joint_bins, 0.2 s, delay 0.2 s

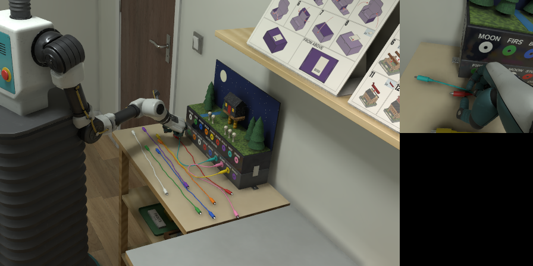R joints 15 -6 77 -18 -49 57, 572 -195 29, 30 32 -90, 74 -67 0, 8, tips 18 30 106, 18 64 108, 6 43 74, -10 40 66, -21 40 59. Torso joints 424. Base. Camera -939 -1380 1067, 72 50 -47, 60 -79 8

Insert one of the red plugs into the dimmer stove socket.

137 138 116 169 133 83 22 128 128 128 128 128 128 128 128 128 128 128 128 128 128 128 128 128 128 128
